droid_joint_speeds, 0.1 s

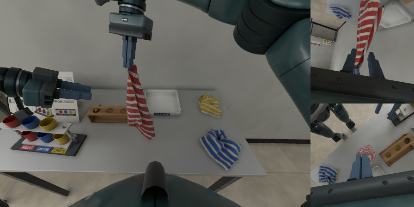R joints 117 -6 -98 46 137 -102 85, 454 83 424, -30 17 -94, 47 88 1, 2. L joints 147 90 -139 126 -48 44 136, 396 210 359, 36 -80 -47, 91 41 1, 28. Torso joints 495. Base. Head 0 43. Camera 112 1 578, 73 0 -68, 0 -100 0

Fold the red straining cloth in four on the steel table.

[-0.11, 0.38, 0.00, 0.65, -0.08, 0.43, 0.12, 0.96, -0.53, -0.34, 0.54, -0.17, -0.10, 0.42, 0.00, 0.75, -0.001, 0.000, 0.000, 0.00, 0.00, 0.00]
